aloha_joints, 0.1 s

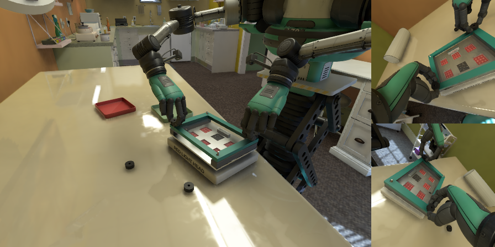R joints 81 43 -91 84 -65 60 115, 491 -98 95, 0 0 -100, -9 100 0, 17, tips 15 31 123, 24 65 125, 6 62 124, -10 40 65, -21 39 59. L joints 98 42 -118 137 -142 83 -65, 355 89 96, -1 -2 -100, -99 -17 2, 19, tips 13 -27 124, 23 -62 124, 6 -61 124, -10 -40 65, -21 -39 58. Torso joints 305. Base. Camera 780 372 380, -51 -72 -47, -82 58 1
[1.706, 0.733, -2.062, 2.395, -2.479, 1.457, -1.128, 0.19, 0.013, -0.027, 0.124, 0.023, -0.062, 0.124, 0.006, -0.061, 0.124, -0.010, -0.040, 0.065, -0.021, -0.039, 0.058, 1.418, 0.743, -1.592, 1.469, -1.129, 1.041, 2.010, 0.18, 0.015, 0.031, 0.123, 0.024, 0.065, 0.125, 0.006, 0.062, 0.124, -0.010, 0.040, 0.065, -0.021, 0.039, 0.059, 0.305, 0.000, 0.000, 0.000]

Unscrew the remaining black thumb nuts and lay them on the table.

[1.634, 0.565, -1.963, 2.261, -2.267, 1.733, -0.744, 0.02, 0.018, -0.053, 0.116, 0.022, -0.053, 0.122, 0.005, -0.052, 0.120, -0.010, -0.040, 0.062, -0.020, -0.039, 0.056, 1.416, 0.573, -1.564, 1.220, -1.054, 1.357, 1.561, 0.01, 0.017, 0.053, 0.115, 0.022, 0.053, 0.121, 0.005, 0.054, 0.120, -0.010, 0.040, 0.062, -0.020, 0.039, 0.056, 0.306, 0.000, 0.000, 0.000]
